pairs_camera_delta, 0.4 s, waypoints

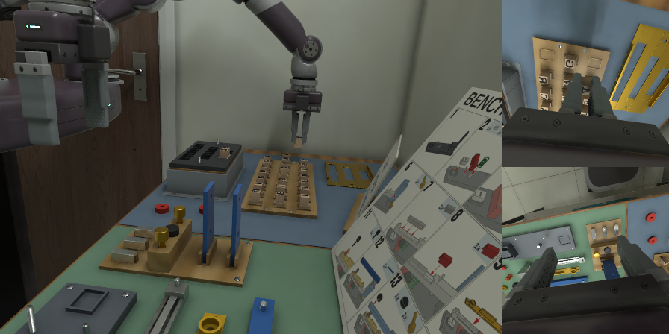R -214 -51 432, -5 95 30, 14 -29 95, 94. L 128 -78 948, -4 95 29, 99 8 -12, 16. Base. Camera 292, 5 -95 -30

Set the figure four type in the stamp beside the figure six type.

R: position x=+0 y=+0 z=+0 rotation rx=+0.1 ry=+0.0 rz=-0.1 | L: position x=-123 y=-13 z=-82 rotation rx=-2.2 ry=-1.0 rz=+2.6 grip=-16 | base forward=+0 left=+0 turn_left=+0.0
